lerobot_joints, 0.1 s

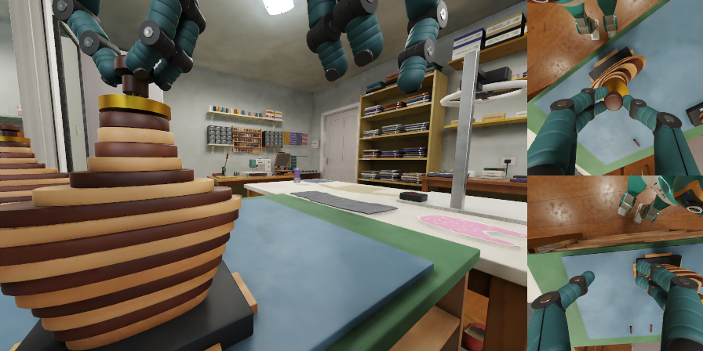R joints 130 63 -68 121 123 -95 -26, 332 -90 1106, 0 1 -100, -45 89 1, 58, tips 0 -38 145, 12 37 146, -12 37 147. L joints 138 67 -80 120 -54 91 165, 344 107 1110, 0 0 -100, 14 99 0, 17, tips 0 17 145, 12 -17 146, -12 -18 146. Torso joints 432. Base. Head 0 5. Camera 195 0 1032, 100 0 -9, 0 -100 0
{"right_j1.pos": 130.0, "right_j2.pos": 63.0, "right_j3.pos": -68.2, "right_j4.pos": 121.3, "right_j5.pos": 123.5, "right_j6.pos": -95.0, "right_j7.pos": -25.8, "right_grip.pos": 46, "right_thumb_x.pos": 0.0, "right_thumb_y.pos": -37.9, "right_thumb_z.pos": 145.3, "right_index_x.pos": 11.5, "right_index_y.pos": 36.7, "right_index_z.pos": 146.4, "right_middle_x.pos": -11.5, "right_middle_y.pos": 36.8, "right_middle_z.pos": 146.5, "left_j1.pos": 138.5, "left_j2.pos": 67.0, "left_j3.pos": -80.2, "left_j4.pos": 119.9, "left_j5.pos": -53.8, "left_j6.pos": 91.2, "left_j7.pos": 165.2, "left_grip.pos": 14, "left_thumb_x.pos": 0.0, "left_thumb_y.pos": 17.1, "left_thumb_z.pos": 144.7, "left_index_x.pos": 11.5, "left_index_y.pos": -16.5, "left_index_z.pos": 146.2, "left_middle_x.pos": -11.5, "left_middle_y.pos": -18.2, "left_middle_z.pos": 146.3, "t1.pos": 431.6, "forward.pos": 0.0, "left.pos": 0.0, "turn_left.pos": 0.0, "pan.pos": 0.0, "tilt.pos": 5.0}

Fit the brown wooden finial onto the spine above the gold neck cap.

{"right_j1.pos": 130.0, "right_j2.pos": 63.0, "right_j3.pos": -68.2, "right_j4.pos": 121.3, "right_j5.pos": 123.5, "right_j6.pos": -95.0, "right_j7.pos": -25.8, "right_grip.pos": 46, "right_thumb_x.pos": 0.0, "right_thumb_y.pos": -37.3, "right_thumb_z.pos": 145.3, "right_index_x.pos": 11.5, "right_index_y.pos": 36.2, "right_index_z.pos": 146.5, "right_middle_x.pos": -11.5, "right_middle_y.pos": 37.4, "right_middle_z.pos": 146.6, "left_j1.pos": 138.0, "left_j2.pos": 67.1, "left_j3.pos": -80.3, "left_j4.pos": 120.5, "left_j5.pos": -54.3, "left_j6.pos": 90.5, "left_j7.pos": 165.5, "left_grip.pos": 2, "left_thumb_x.pos": 0.0, "left_thumb_y.pos": 4.1, "left_thumb_z.pos": 139.7, "left_index_x.pos": 11.5, "left_index_y.pos": -5.8, "left_index_z.pos": 142.4, "left_middle_x.pos": -11.5, "left_middle_y.pos": -7.4, "left_middle_z.pos": 142.9, "t1.pos": 431.7, "forward.pos": -0.1, "left.pos": 0.1, "turn_left.pos": 0.0, "pan.pos": 0.0, "tilt.pos": 5.2}
